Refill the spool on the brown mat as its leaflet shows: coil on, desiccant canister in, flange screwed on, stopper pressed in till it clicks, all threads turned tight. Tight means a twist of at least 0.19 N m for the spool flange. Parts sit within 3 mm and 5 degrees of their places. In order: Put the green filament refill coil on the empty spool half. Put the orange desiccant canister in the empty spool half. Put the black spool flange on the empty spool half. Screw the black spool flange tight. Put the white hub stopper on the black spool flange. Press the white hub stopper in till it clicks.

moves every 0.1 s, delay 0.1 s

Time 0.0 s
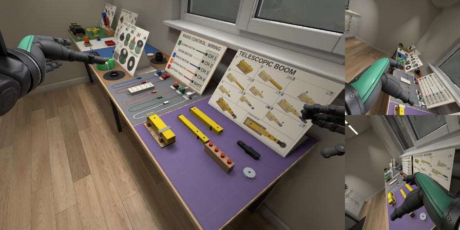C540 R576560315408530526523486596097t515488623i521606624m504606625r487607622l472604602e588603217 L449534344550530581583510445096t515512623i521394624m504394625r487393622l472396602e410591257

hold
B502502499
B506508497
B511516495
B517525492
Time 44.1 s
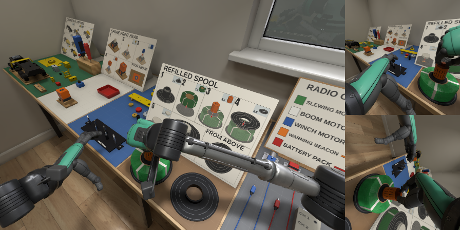C540 R483600337516582555406496533003t515535624i515560626m507544564r490542557l478541552e578579287 L449608327554574540528529408096t515537606i521370607m504369608r488369604l470376585e380571217

hold
hold
R500500501
hold
R500501500
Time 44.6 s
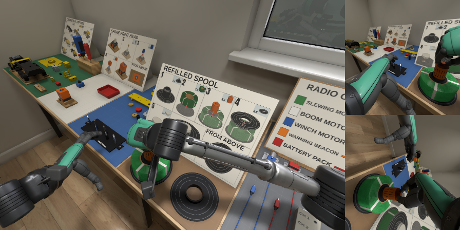C540 R482601337516582555406496533003t515535624i515560626m507544566r490542559l478540554e578579287 L449608327554574540528529408096t515537606i521370607m504369608r488369604l470376585e380571217

R500502500
R500502500
R500502500
R500502500
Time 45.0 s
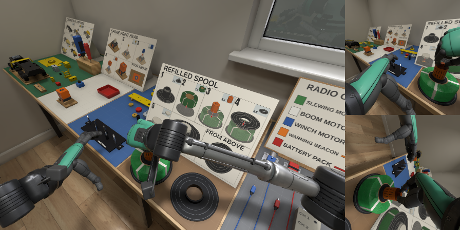C540 R482601337516582555406496533003t515535624i515560626m507544566r490542559l478540554e578580287 L449608327554574540528529408096t515537606i521370607m504369608r488369604l470376585e380571217

R500502500
hold
hold
hold
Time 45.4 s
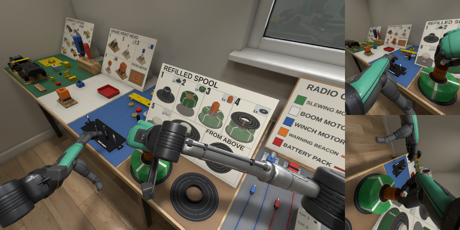C540 R482602337516582555406496533003t515535624i515560626m507544566r490542559l478540554e578580287 L449608327554574540528529408096t515537606i521370607m504369608r488369604l470376585e380571217

R500504500
R500510500
R499517500
R499521500500500499500
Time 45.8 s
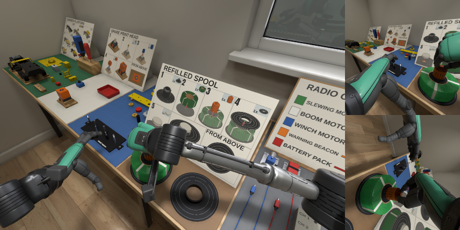C540 R482605337516582555406496533003t515535624i515560626m507544566r490542559l478540554e578581286 L449608327554574540528529408096t515537606i521370607m504369608r488369604l470376585e380571217

R499522499
R499519499
R500514500
R500509500
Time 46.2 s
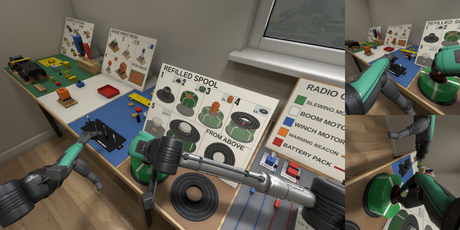C540 R482614337517582555406498533003t515535625i515560626m507544566r490542559l478540554e578583284 L449608327554574540528529408096t515537606i521370607m504369608r488369604l470376585e380571217

hold
hold
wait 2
R500502500t500504499i500496499
Rt500501500i500499500
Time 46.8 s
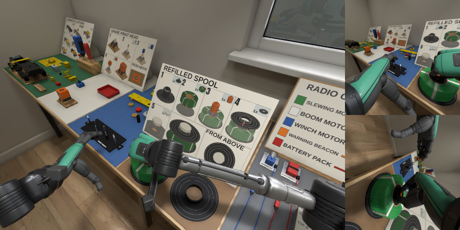C540 R482615337517582555406497533003t515535625i516559626m507544566r490542559l478540554e578584283 L449608327554574540528529408096t515537606i521370607m504369608r488369604l470376585e380571217

R500502499t500499500i500501500
Ri500502500
Rt501497500i500503500
Rt501496500i500504500
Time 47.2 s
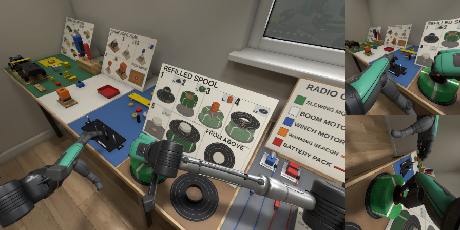C540 R482615337517582555406497533003t515534624i516559626m507544566r490542559l478540554e578584283 L449608327554574540528529408096t515537606i521370607m504369608r488369604l470376585e380571217

Rt500494500i499506500
Rt501493500i499507500
R500497499t501492501i499508501
R500491499t502492501i499509501
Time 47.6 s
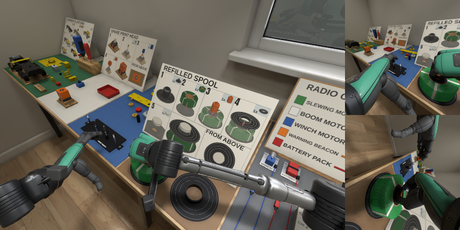C540 R482615337517581555406497533004t514534623i516560625m507544566r490542559l478540554e578584283 L449608327554574540528529408096t515537606i521370607m504369608r488369604l470376585e380571217

R500483500t502491502i499509502
R500476500t501491502
R500479500t499503500i500497499m499500508r500498507l501499506
R500486499t499511498i501489497m499500506r500498505l501499505
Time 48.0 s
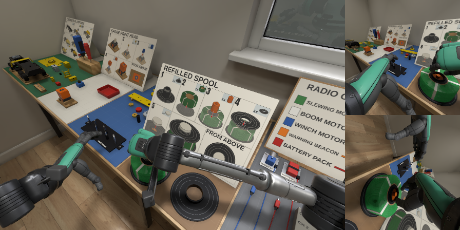C540 R482609337517582555406497533017t516525625i515569627m507544566r490542559l478540554e578583285 L449608327554574540528529408096t515537606i521370607m504369608r488369604l470376585e380571217

R500493500t499505499i500495499m500498504r500498504l501498503
Rm500500502r500500502l500500502
hold
hold
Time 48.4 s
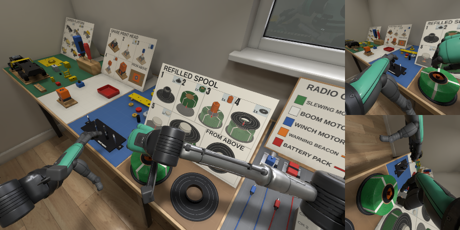C540 R482606337517582555406497533007t515531624i515563625m506543573r490540565l479539559e577581286 L449608327554574540528529408096t515537606i521370607m504369608r488369604l470376585e380571217

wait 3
R500500500
hold
hold
Rt500499501i500502501m500500501
Rt500490503i500509502m499500511
Rt500479503i502524503m498514535
Rt500466499i505527501m499543547
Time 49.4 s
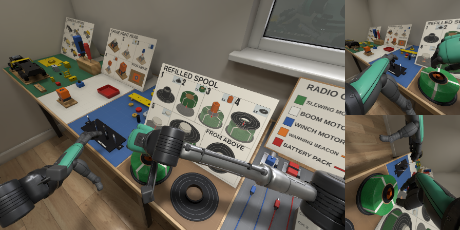C540 R482606337517582555406497533017t515524626i515570627m506543581r490540566l479539560e577582286 L449608327554574540528529408096t515537606i521370607m504369608r488369604l470376585e380571217

Rt501471497i505528497m500555537
Rt501479496i506520496m502542515
Rt500489498i504512497m502521502
Rm501512500
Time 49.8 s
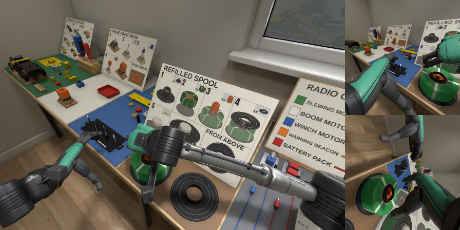C540 R482606337517582555406497533095t515491624i522604625m506597626r490540566l479539560e577582286 L449608327554574540528529408096t515537606i521370607m504369608r488369604l470376585e380571217

Rm500508500
hold
R501496500499500500500t500507501i501494501m500493499
R501490500497501501500t500513501i500488501m500488499e501493505
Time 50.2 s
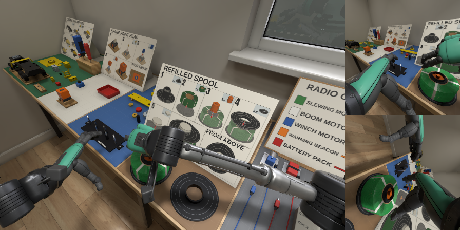C540 R482606337517582555406497533097t515488623i523605624m506606626r490540566l479539560e577582286 L449608327554574540528529408096t515537606i521370607m504369608r488369604l470376585e380571217

R509489495493501503500t500513502i500488501m500489500
R522495487489502504500t500502501i500500501m500501500
R534503479486503505500t500504502i500500501m500500501r500500498l500500498
R540509475485503506500t500517499i500483500m500481500r501500500l501500500
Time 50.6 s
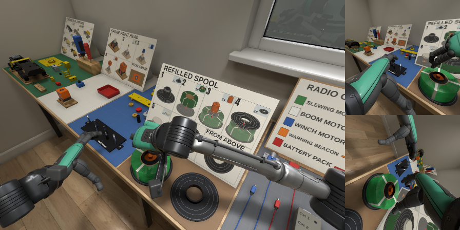C540 R488603333515588545407497536083t515499626i524597627m506597625r490540566l479539560e582579285 L449608327554574540528529408096t515537606i521370607m504369608r488369604l470376585e380571217

R543512473485502507500t500513498i500486499m500484500r500500501
R544514473485502506500t500502498i500499498m500495499r500500501l500500501
R543514473484503506500t500490499i500509499m500509500
R542516474484503506500m500509500
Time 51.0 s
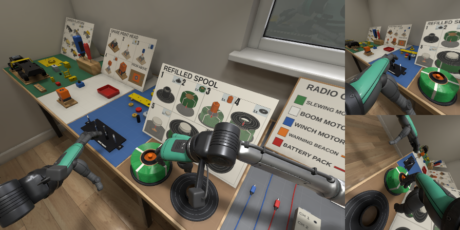C540 R505608322507597525408497539061t515510624i524586626m506584625r490540566l479539560e600578274 L449608327554574540528529408096t515537606i521370607m504369608r488369604l470376585e380571217

R536519478485503506500
R524523485487502505500
R513522493490501504500
R505516498494501502500
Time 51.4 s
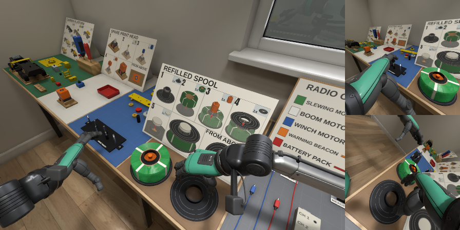C540 R518617313500600505410497543074t515503624i523591626m506591625r490540566l478539560e613572262 L449608327554574540528529408096t515537606i521370607m504369608r488369604l470376585e380571217

R501509500497501501500
hold
R500502500499500500500
hold
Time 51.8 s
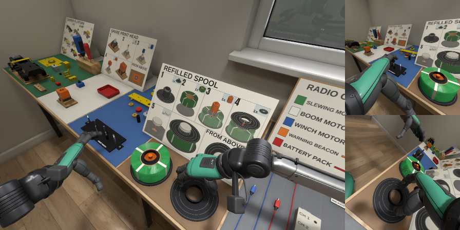C540 R519620313498600501410498544074t515503624i523591626m506591625r490540566l478539560e614572260 L449608327554574540528529408096t515537606i521370607m504369608r488369604l470376585e380571217

R500500500
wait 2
R500504500
R500509500
R500514500
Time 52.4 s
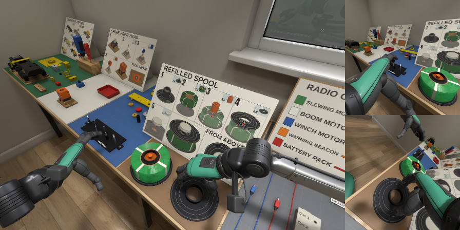C540 R519621313498600501410498544074t515503624i523591626m506591625r490540566l478539560e614572260 L449608327554574540528529408096t515537606i521370607m504369608r488369604l470376585e380571217

R500514500
R500511500
R500507500
hold
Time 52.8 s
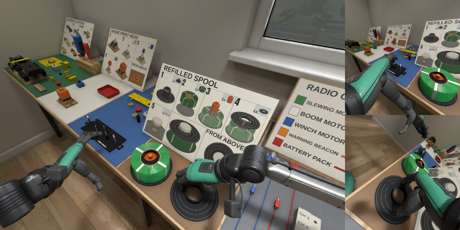C540 R519626313498600501410498544074t515503624i523591626m506591625r490540566l478539560e613574260 L449608327554574540528529408096t515537606i521370607m504369608r488369604l470376585e380571217

R500501500
hold
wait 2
Rt500506500i500495500m500495500
Rt500512500i500490500m500489500
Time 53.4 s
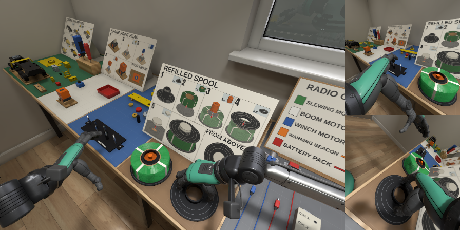C540 R519627313498600501410498544074t515503624i523591626m506591625r490540566l478539560e613574260 L449608327554574540528529408096t515537606i521370607m504369608r488369604l470376585e380571217

Rt500513500i500489500m500488500
Rt500501500i500499500m500497500
Rt500505500i500498500m500498499r500500499l500500499
Rt501514498i500494499m500494498r500500497l501500497
Rt501522497i499490499m500490498
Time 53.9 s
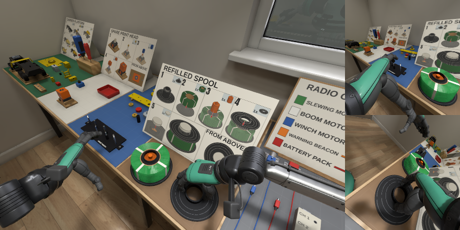C540 R519627313498600501410498544054t515513624i524582626m506582625r490540566l478539559e613574260 L449608327554574540528529408096t515537606i521370607m504369608r488369604l470376585e380571217

Rr500500497l501501497
Rt501521496i499488499m500487498r500500497l501500497
Rr500500497l501500498
Rr500500497l500500498
Rt502522496r500500497l500500498
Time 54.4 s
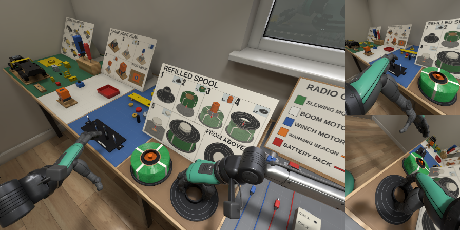C540 R519627313498600501410498544051t515515624i524580625m506581625r490540561l479539555e613574260 L449608327554574540528529408096t515537606i521370607m504369608r488369604l470376585e380571217

hold
Ri499490499r500501498l500501498 Lt500499501i499501501m500501501
Lt500495506i497506506m500519507r500509505l500500501
Lt502488511i495515512m500558501r499542511l501520516
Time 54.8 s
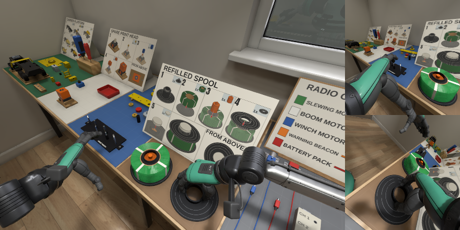C540 R519627313498600501410498544051t515514624i524580625m506580625r491540558l479540552e613574260 L449608327554574540528529408096t515536606i521371608m504371609r488369604l470376585e380571217

Rr499501499l500501499 Lt499481514i495521514m502577477r501580489l505558518
Lt502482511i497518510m503561461r502575464l509579489
Lt503488507m503528469r502543456l507560459
Rr500501499l500501499 Lt500494503m501507486
